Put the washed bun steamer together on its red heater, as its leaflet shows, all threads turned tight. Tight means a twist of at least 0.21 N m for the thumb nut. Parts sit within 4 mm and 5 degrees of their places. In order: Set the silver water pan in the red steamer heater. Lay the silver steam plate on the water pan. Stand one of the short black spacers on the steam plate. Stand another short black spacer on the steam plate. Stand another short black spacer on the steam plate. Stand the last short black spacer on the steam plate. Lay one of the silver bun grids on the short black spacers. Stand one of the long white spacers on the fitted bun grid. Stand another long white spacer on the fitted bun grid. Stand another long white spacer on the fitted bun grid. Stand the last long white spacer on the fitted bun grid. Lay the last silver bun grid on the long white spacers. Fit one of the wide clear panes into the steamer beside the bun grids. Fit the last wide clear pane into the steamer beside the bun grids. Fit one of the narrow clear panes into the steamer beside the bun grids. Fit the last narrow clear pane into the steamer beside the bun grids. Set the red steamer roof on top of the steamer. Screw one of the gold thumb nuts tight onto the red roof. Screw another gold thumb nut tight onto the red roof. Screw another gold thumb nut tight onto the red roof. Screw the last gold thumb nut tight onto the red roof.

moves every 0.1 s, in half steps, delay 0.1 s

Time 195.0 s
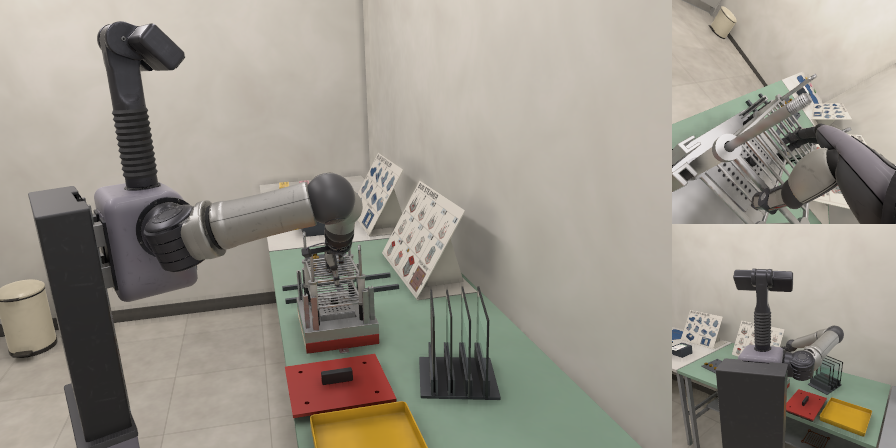C517 R488635581503599512484488598070t512499605i520582605m505582605r492536547e490561488

Rm500502500
Ri500501500
R498498502
R498494502
R498472502
R498448502
R498432500i500499500
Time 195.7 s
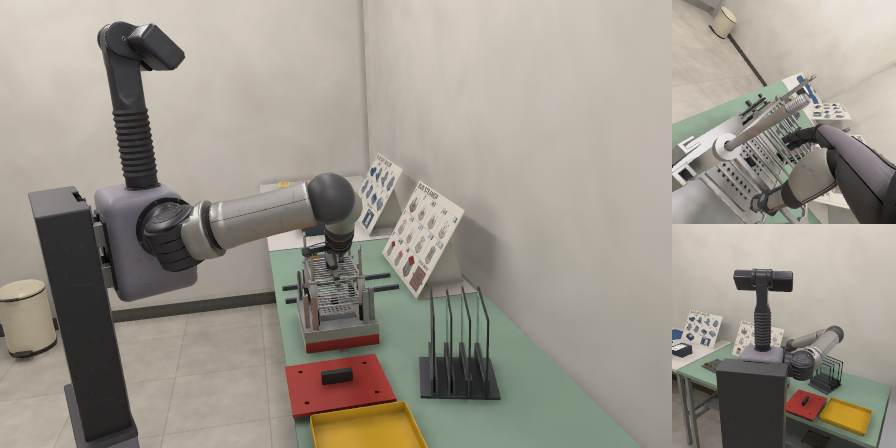C517 R488633581503599512484488598072t512499605i520583605m505583605r492536547e490559487

R498430500m500499500
R498450500t500498500r500499503
Rr500498505
R496488500t501498500r500498506
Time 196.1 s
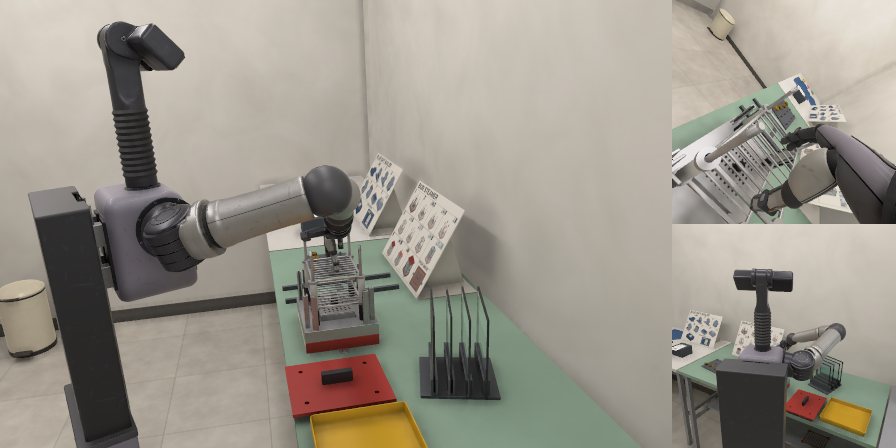C517 R488624581503599513484488598072t512498605i520582605m505583605r492535548e489556484

Rr500499505
hold
Rr500500502
hold
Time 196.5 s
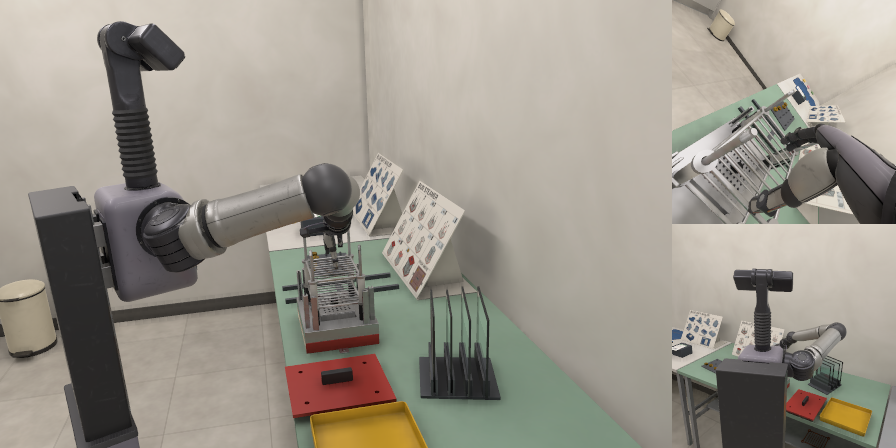C517 R488623581503599513484488598073t513497605i520582605m505583605r492534555e489556484

Rt500499500i500501500r500500502
Rt500497500i499503500m499502500r500498511
Rt500494499i498505499m499505500r498508533
Rt500494499i498505499m498506500r497539545
Rm499505500r496555535
Rr498549515
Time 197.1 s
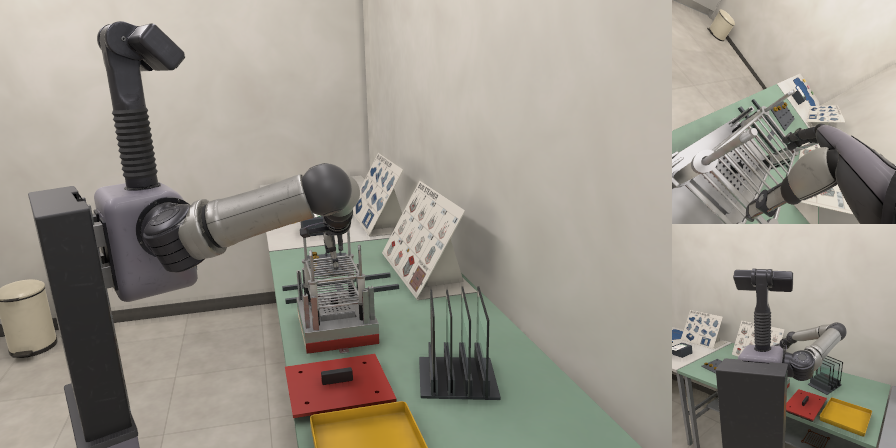C517 R488623581503599513484488598081t513491604i518588604m504588605r489551597e489556484

Rr501523501
Rr501510499
R500496500t500508501i500496501m500496500r501497499
R512476492498508500500t500516501i500489501m500489500r500490499e496492486
